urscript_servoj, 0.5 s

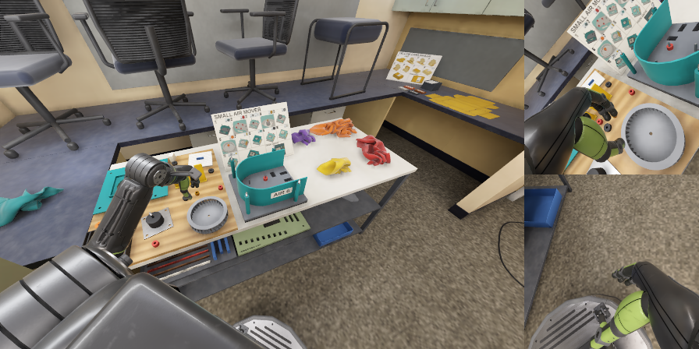R joints -31 14 0 63 84 -17 1, 140 -260 501, 16 70 -69, 55 -65 -53, 96, tips 15 -12 123, 21 106 124, 4 106 125, -13 107 122, -28 104 102. L joints -9 39 30 130 34 -95 24, 358 434 951, 1 0 -100, -92 -38 -1, 37, tips 15 -21 124, 23 -73 125, 7 -73 125, -10 -40 66, -21 -39 60. Torso joints 455. Base. Head 25 44. Camera 93 36 1428, 65 31 -70, 43 -90 0
servoj([-0.5408, 0.2422, 0.0078, 1.1018, 1.4745, -0.3000, 0.0119]) # right
rq_move(0) # right
set_thumb([0.015, -0.012, 0.123]) # right
set_index([0.021, 0.106, 0.124]) # right
set_middle([0.004, 0.106, 0.125]) # right
set_ring([-0.013, 0.107, 0.122]) # right
set_little([-0.028, 0.104, 0.102]) # right
servoj([-0.1628, 0.6793, 0.5163, 2.2745, 0.5995, -1.6534, 0.4182]) # left
rq_move(156) # left
set_thumb([0.015, -0.021, 0.124]) # left
set_index([0.023, -0.073, 0.125]) # left
set_middle([0.007, -0.073, 0.125]) # left
set_ring([-0.010, -0.040, 0.066]) # left
set_little([-0.021, -0.039, 0.060]) # left
set_torso([0.455])
set_base([0.000, 0.000, 0.0000])
set_head([0.4437, 0.7713])

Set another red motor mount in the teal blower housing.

servoj([-0.5425, 0.2435, 0.0062, 1.1060, 1.4684, -0.2988, 0.0205]) # right
servoj([-0.5394, 0.4756, 0.9192, 2.3040, 0.8058, -1.4602, 0.0760]) # left
rq_move(157) # left
set_base([0.000, 0.000, -0.0002])
